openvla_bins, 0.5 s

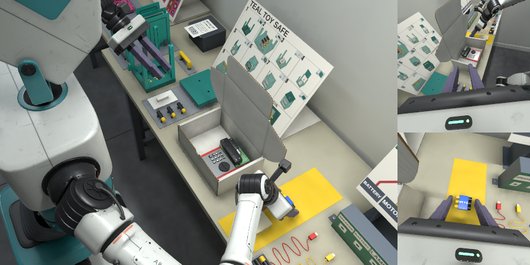R 251 202 1080, 48 29 83, 52 67 -53, 69. L -107 -185 1114, 67 70 23, -52 67 -54, 30. Base. Camera 1770, 1 -62 -78

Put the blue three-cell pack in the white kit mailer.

128 119 117 128 128 128 79 128 128 128 128 128 128 60 128 128 128
